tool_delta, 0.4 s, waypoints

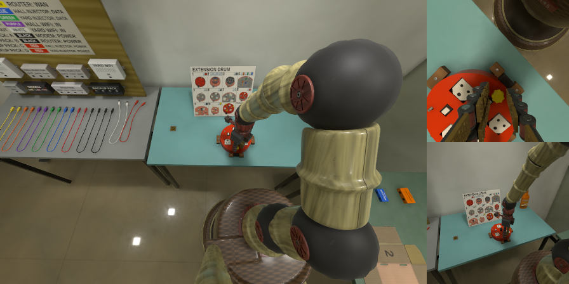R 121 795 378, 0 100 0, -67 0 -74, 27. Base. Camera 856, 0 89 45, 100 0 0

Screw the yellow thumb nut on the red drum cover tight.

R500501500500500393500
